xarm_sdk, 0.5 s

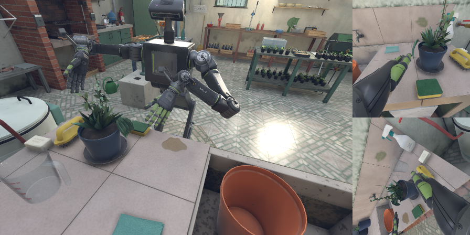R 475 -209 261, 33 93 -14, 68 -34 -65, 30, tips 55 104 75, 27 144 97, 4 153 102, -18 145 97, -40 123 85. L 448 85 103, 21 -54 -81, -97 -21 -11, 30, tips 56 -104 74, 27 -143 97, 5 -153 102, -18 -146 97, -39 -121 88. Camera 1006 385 526, -78 -25 -57, -33 94 4
right.set_servo_cartesian([475.2, -208.6, 261.5, -102.1, -48.1, -10.5])
right.set_gripper_position(265)
right.move_thumb(55.2, 103.6, 74.6)
right.move_index(26.9, 143.6, 96.8)
right.move_middle(4.3, 153.5, 102.2)
right.move_ring(-17.6, 145.0, 97.0)
right.move_little(-39.8, 122.5, 84.8)
left.set_servo_cartesian([448.5, 85.4, 102.8, -172.6, -34.8, -81.9])
left.set_gripper_position(263)
left.move_thumb(55.7, -103.5, 74.4)
left.move_index(27.0, -143.2, 97.1)
left.move_middle(4.8, -153.2, 101.9)
left.move_ring(-17.7, -145.7, 96.9)
left.move_little(-39.2, -120.8, 88.0)

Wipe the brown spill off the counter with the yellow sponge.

right.set_servo_cartesian([475.2, -208.7, 261.4, -102.1, -48.1, -10.4])
right.move_thumb(55.3, 104.4, 73.9)
right.move_index(26.8, 143.6, 96.9)
right.move_middle(4.4, 152.9, 102.0)
right.move_ring(-17.6, 145.0, 97.1)
right.move_little(-39.8, 123.0, 85.5)
left.set_servo_cartesian([448.6, 85.2, 102.7, -172.6, -34.7, -81.8])
left.set_gripper_position(809)
left.move_thumb(25.7, 5.6, 124.9)
left.move_index(24.0, -107.1, 123.8)
left.move_middle(6.0, -111.5, 124.6)
left.move_ring(-10.0, -39.1, 71.6)
left.move_little(-22.2, -38.5, 72.5)
